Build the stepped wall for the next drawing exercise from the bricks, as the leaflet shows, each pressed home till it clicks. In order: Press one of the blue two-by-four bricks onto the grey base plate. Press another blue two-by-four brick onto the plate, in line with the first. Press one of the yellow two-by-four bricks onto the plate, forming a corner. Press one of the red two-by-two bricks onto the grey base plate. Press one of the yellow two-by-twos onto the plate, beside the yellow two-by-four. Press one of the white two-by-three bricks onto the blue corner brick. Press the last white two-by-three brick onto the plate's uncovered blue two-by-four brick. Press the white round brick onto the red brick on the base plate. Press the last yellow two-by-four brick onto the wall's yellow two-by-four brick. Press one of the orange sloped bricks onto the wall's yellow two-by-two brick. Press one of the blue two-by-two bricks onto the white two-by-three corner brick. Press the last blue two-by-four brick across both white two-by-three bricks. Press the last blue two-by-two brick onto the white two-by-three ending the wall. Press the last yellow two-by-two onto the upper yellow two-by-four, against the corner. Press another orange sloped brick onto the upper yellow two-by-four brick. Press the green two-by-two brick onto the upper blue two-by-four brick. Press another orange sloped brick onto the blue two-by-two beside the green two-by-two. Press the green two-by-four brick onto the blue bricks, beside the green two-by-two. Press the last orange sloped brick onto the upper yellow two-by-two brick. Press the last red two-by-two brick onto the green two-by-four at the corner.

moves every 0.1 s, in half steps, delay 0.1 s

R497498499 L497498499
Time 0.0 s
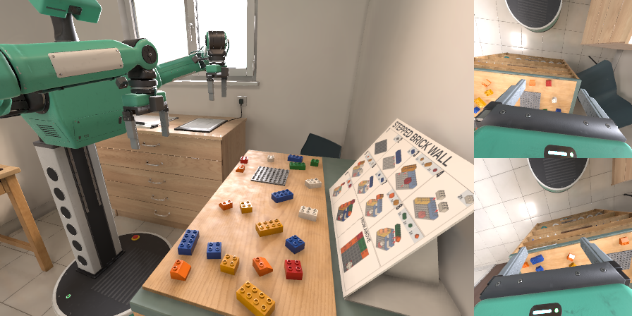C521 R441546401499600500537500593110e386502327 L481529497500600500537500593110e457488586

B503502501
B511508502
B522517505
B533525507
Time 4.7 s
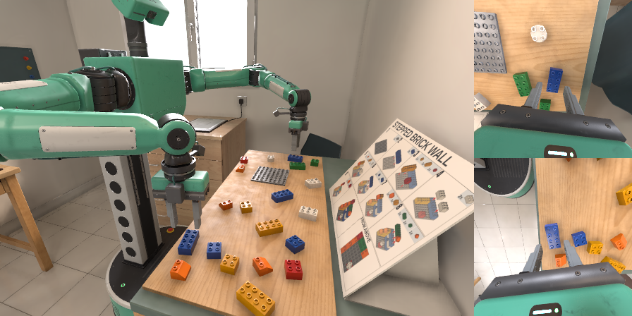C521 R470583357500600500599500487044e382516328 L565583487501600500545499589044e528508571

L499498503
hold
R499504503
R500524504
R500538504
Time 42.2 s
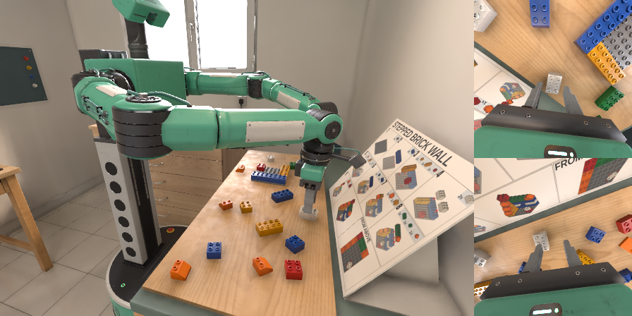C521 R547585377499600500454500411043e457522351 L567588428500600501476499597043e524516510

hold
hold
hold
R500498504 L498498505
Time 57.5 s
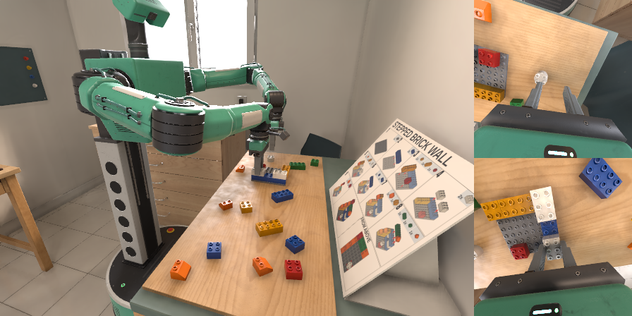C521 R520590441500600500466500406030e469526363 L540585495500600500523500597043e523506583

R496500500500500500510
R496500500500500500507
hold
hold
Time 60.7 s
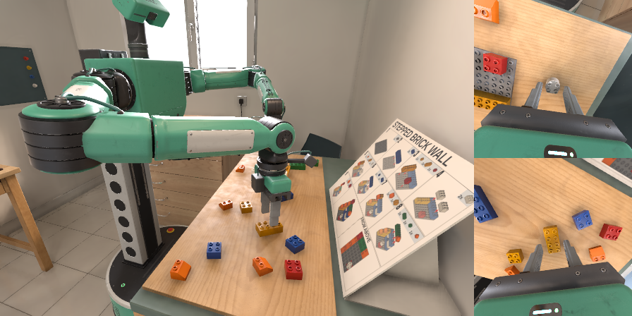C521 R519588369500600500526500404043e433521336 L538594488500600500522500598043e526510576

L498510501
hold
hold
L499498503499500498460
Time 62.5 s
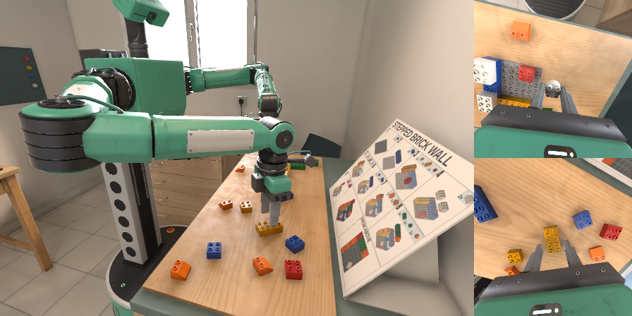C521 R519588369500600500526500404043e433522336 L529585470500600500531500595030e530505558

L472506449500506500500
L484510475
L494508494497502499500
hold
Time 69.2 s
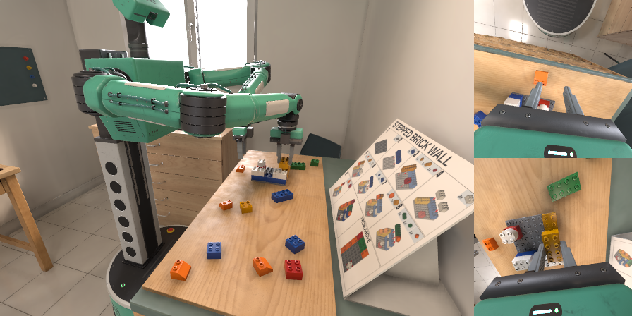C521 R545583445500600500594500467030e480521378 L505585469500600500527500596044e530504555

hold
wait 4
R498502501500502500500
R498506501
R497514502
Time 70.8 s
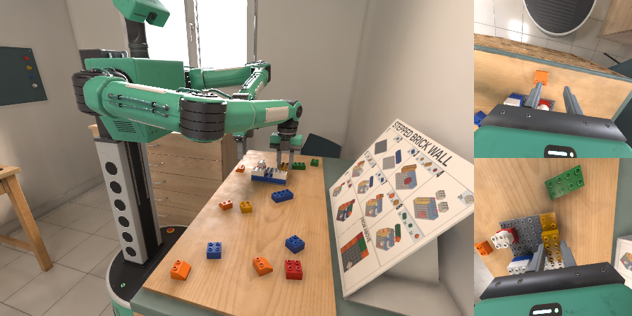C521 R545589444500600500594500466030e480523378 L505585469500600500527500596044e530504555

R497516499
R497522499
R497528499
R497528499
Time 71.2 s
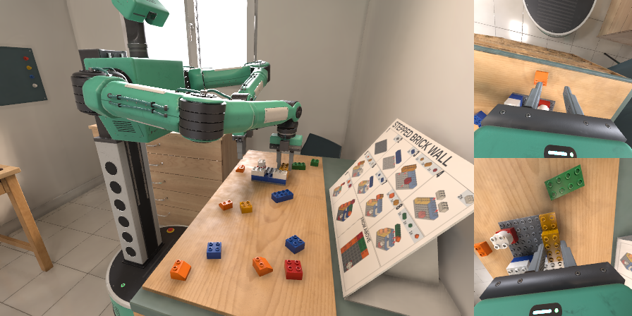C521 R545589444501600500594499466030e480524379 L505585470501600500527500596044e530504555

hold
R497512499
R497502499
R497500499
hold
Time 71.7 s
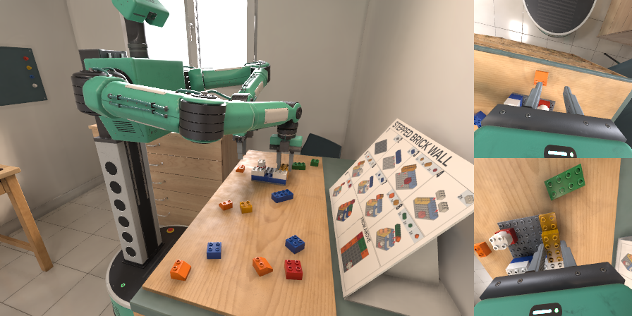C521 R545590444500600500594500466030e480524379 L505585469500600500527500596044e530504555

hold
hold
R496500500501500502510
R496500500501500502507
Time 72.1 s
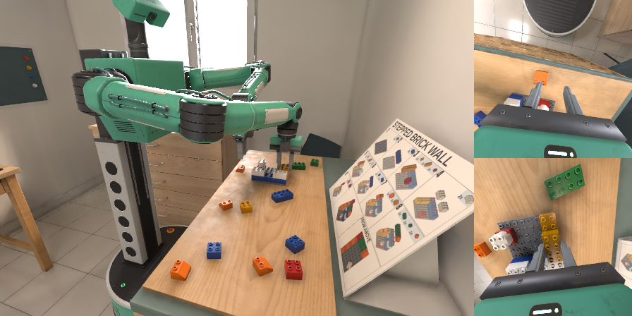C521 R545590444501600500594499466030e480524378 L505585469500600500527500596044e530504555

hold
hold
R498492501 L495500496
R498470501 L489510472
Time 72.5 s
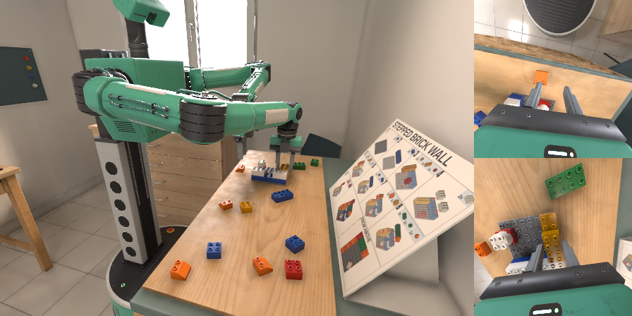C521 R544590444500600500594500466037e479524378 L505585469500600500527500596044e530504555

R498448497499502498506 L482520451
R494442469499508498500 L485516460
R489452440500514500500
R486466414501520502500 L497498499
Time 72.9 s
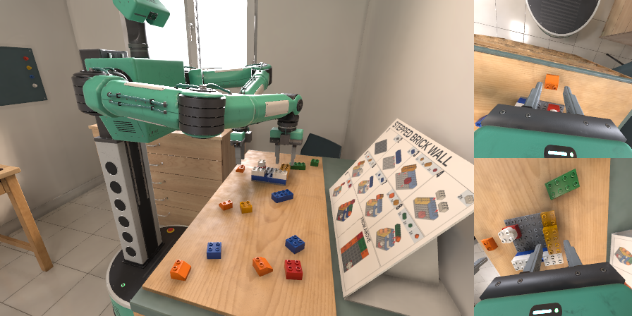C521 R544581440500600500593500462043e477519374 L503588462500600500527500596044e530507547

R487480402500522500500
R484490394500522500500
R483498392500522500500
R483502392500522500500
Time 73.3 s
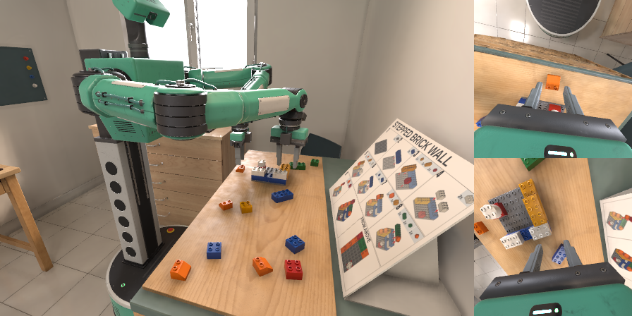C521 R541577420500600500586500449043e467518360 L503588462501600500527500596044e530507547

R484504394498522501500
R485504396498522501500e456494458
R485506396500522500500 Le500498500
R484508394500522500500
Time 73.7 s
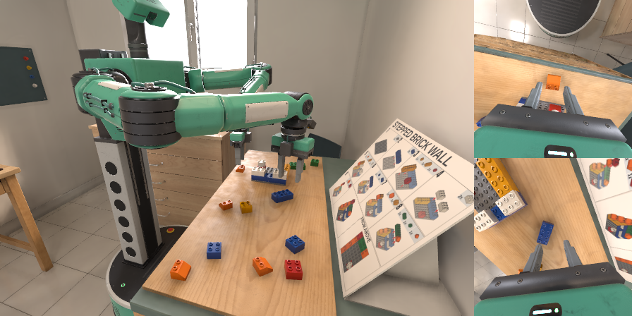C521 R538578397500600500577500436043e456517350 L503588462501600500527500596044e530507547

R484512394500522500500
R484516397500522500500
R485516396500522500500
R485518399498522501500
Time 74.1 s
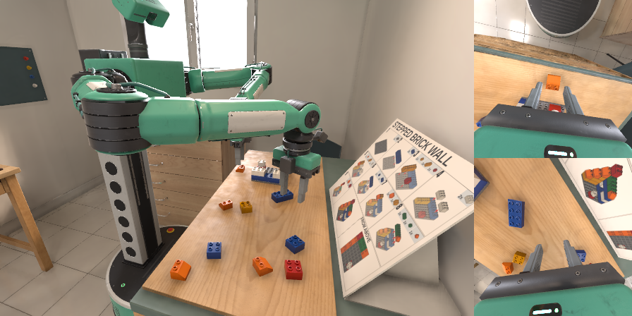C521 R536581378500600501567501426043e449518345 L503588462501600500528500596044e530506547

R485522403498520501500
R488526422499516498500
R492526445499514498500
R494516473
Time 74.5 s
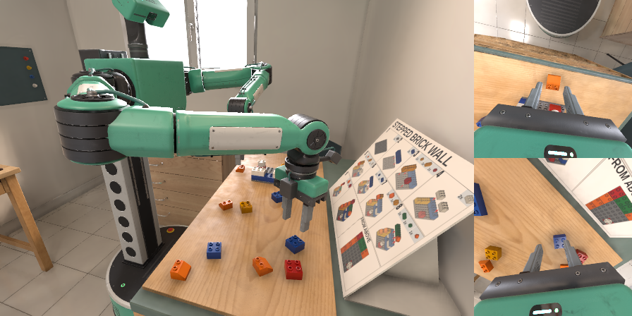C521 R533586358500600500555500417043e442520340 L503588462501600500527500596044e530506547

hold
hold
hold
hold
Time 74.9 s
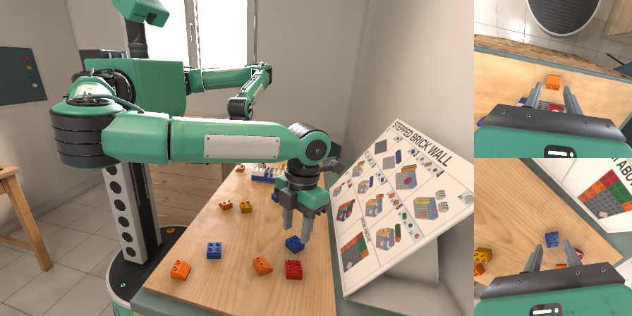C521 R532588354500600500553500415043e441521340 L503588462501600500528500596044e530506547

hold
R500496504
R501496506 L500498504
hold
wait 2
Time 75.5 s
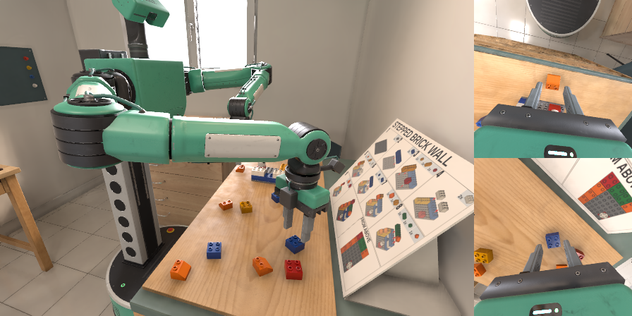C521 R533588354500600500553500415043e441521340 L503588462501600500528500596044e530506547

L499510503
L499520503
L499532503
L499534503
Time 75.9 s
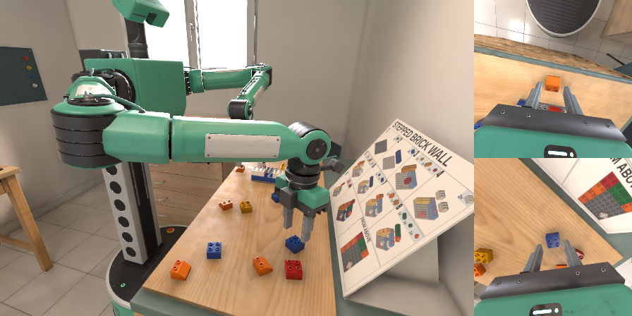C521 R533588354500600500553500415043e441521340 L503592462500600500528500596044e531509547

L499528503500498500500
L499516503
L498506501
hold
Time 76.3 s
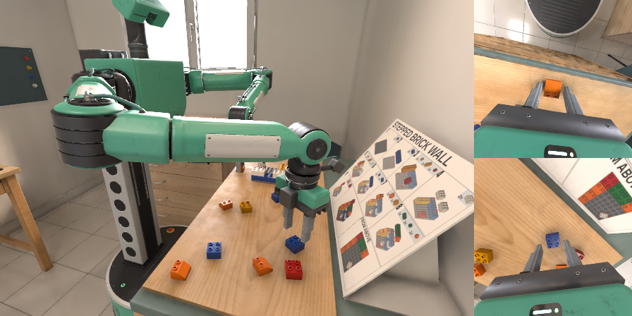C521 R533588354500600500553500415043e441521340 L503596462500600500527500596044e531511546

hold
L499498503500500500460
L499498503500500500460
L499498503500500500462
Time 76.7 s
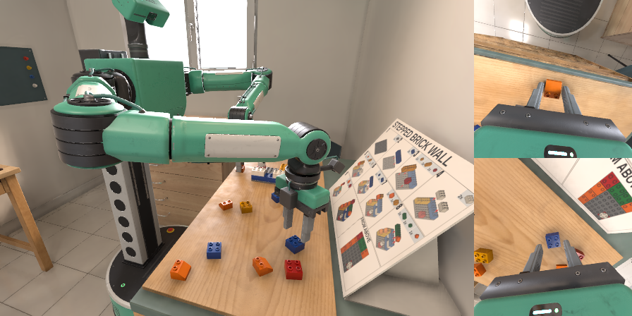C521 R533588354500600500553500415043e441521340 L503596462500600500527499596031e531512546

hold
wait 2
L501478502500518500500
L505456502500536500500e498472505
L518440499500550500500e498460508
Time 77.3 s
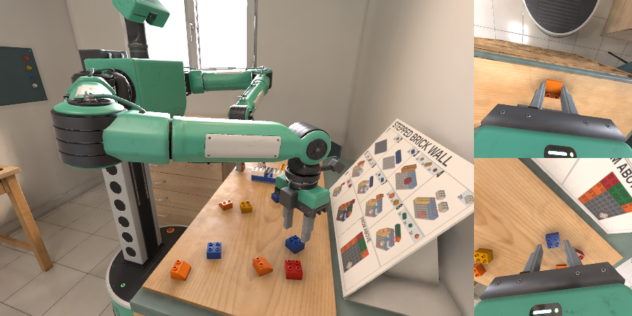C521 R533588354500600500553500415043e441521340 L503593462500600500535499594030e531511546

L531438499500556500500e497462515
L546442497500562500500e497470520
L557450496500564500500
L566462495500562500500
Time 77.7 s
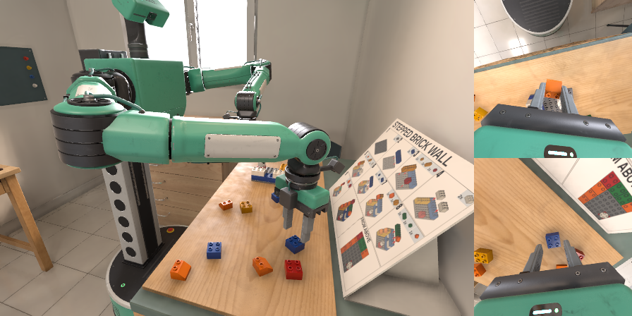C521 R533588354500600500553500415043e441521340 L511581461500600500570500572030e530503549

L571472492499562498500
L574484493499564498500
L574490493500564500500e501504497
L577496494500564500500
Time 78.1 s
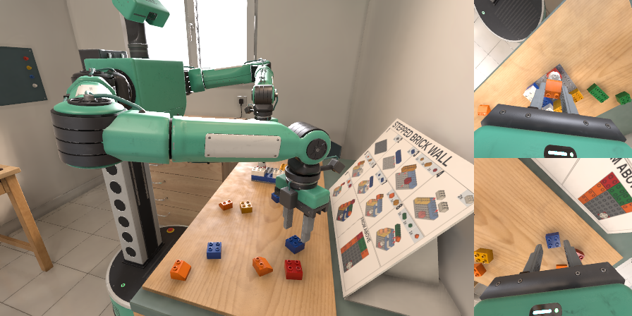C521 R533588354500600500553500415043e441521340 L528576459499600500596501528030e530502551

L576502492499562498500
L574512493499562498500
L570518493499562498500
L554522495499554498500e502520483
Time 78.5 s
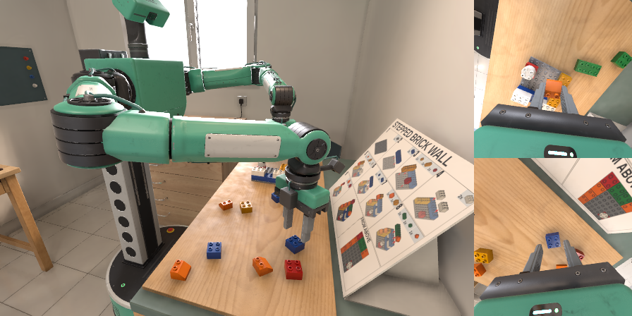C521 R533588354500600500553500415043e441521340 L544579457499600500599501484030e530506549

L533524498499540498500e502518483
L516520500499522498500e501514490
L504512503
L499504503
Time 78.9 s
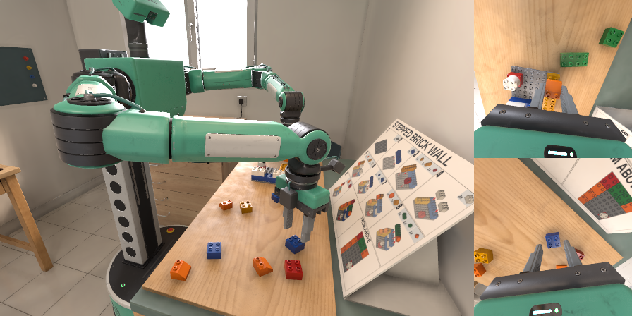C521 R533588354500600500553500415043e441521340 L549583457500600499594500466030e531509547

hold
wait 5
L498502501500498500500
L498508501
L497516502
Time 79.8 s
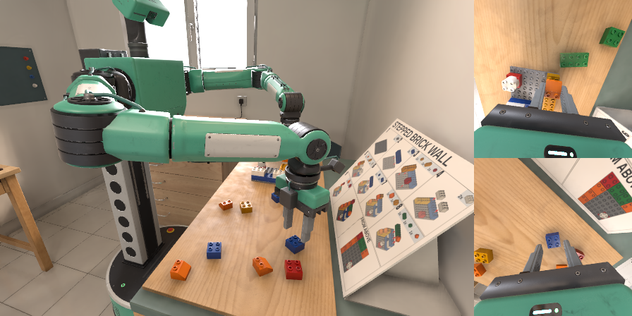C521 R533588354500600500553500415043e441521340 L549584457500600500594500466030e531509547

L497520502
L498518501
L498512501
L498506501
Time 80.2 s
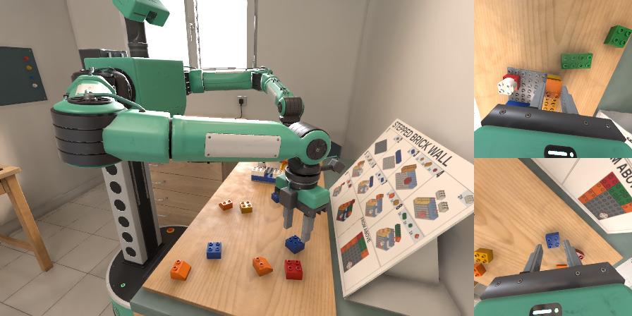C521 R533588354500600500553500415043e441521340 L549588456500600500594500467030e531512546

L498504501
L498504501
R499500503 L497506502
R498508501 L497512504
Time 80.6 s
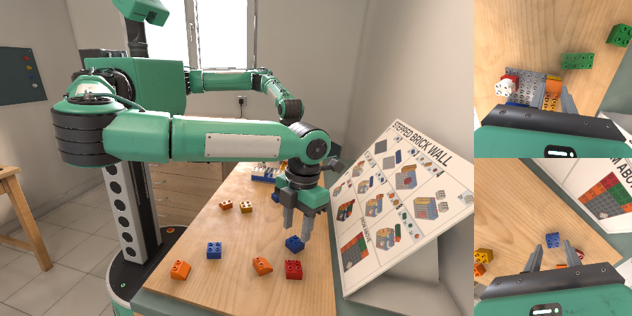C521 R533588354500600500553500415043e441521340 L549589456500600500594500467030e531512546

R498518501500502500500 L499516503
R498530501 L499518503
R499534503 L499516503
R501528502 L499516503
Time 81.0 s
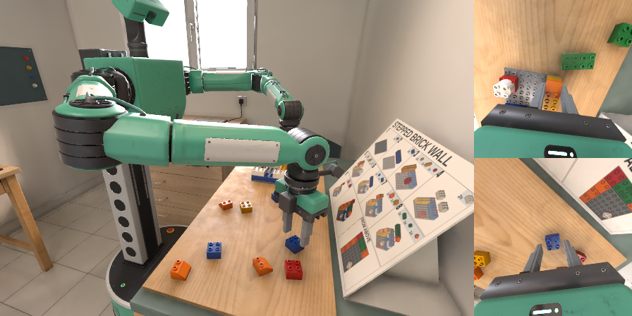C521 R532593354500600500552500414043e442523341 L549590456500600500594500467030e531513546

R501516502500500500460
R500506500500500500460 L499510503
R500500500500500500467 L499502503
hold
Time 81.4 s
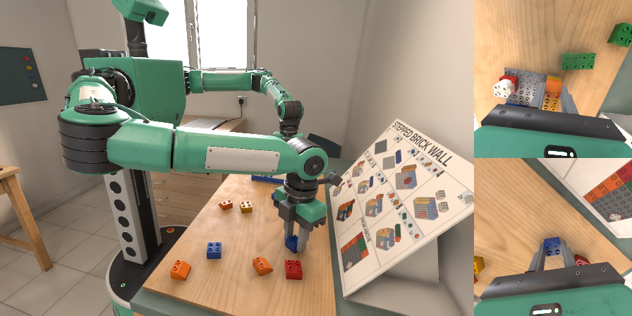C521 R533596354500600500552500415030e442524341 L549590456500600499594500467030e531513546

L499500503
hold
hold
L497500504500498500510
L497500504500498500507
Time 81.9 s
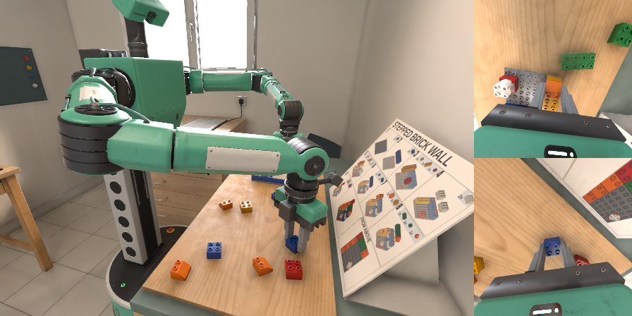C521 R533596354500600500552500414030e442524341 L549590456500600500594500467030e531513546

L499500503500500500500
hold
R499490514500504500500 L498482501
R502476536500514500500 L498456501e499474498
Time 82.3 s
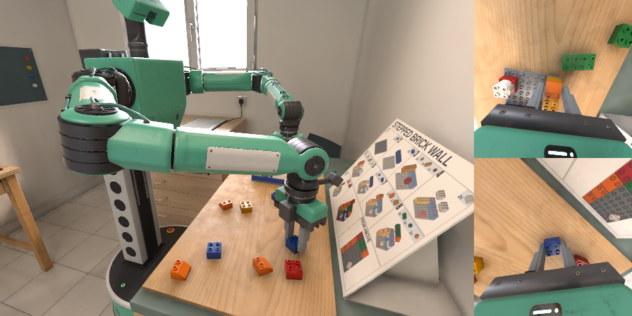C521 R533596354500600500552500414030e442524341 L549590456500600500594500467037e531513546

R504460564500522500500 L510438510500502500506
R505458591500528500500 L531438526
R508460605500532500500 L557452544500504500500
R510466609500534500500 L578474557500506500500
